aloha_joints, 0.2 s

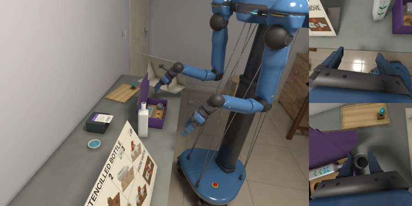R joints 4 -17 126 -25 -78 -146, 424 -331 157, 46 -44 -77, -64 -76 5, 40. L joints -1 -16 124 11 -74 142, 455 169 141, 56 -19 -81, -57 -80 -20, 94. Torso joints 733. Base. Camera 916 859 773, -32 -80 -51, -94 35 5
[-0.019, -0.275, 2.161, 0.188, -1.283, 2.483, 1.00, 0.067, -0.297, 2.199, -0.435, -1.355, -2.553, 0.43, 0.733, 0.000, 0.000, 0.000]

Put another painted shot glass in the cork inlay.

[-0.018, -0.275, 2.161, 0.189, -1.283, 2.482, 1.00, -0.143, -0.254, 2.157, -0.500, -1.414, -2.409, 0.33, 0.733, 0.000, 0.000, 0.000]
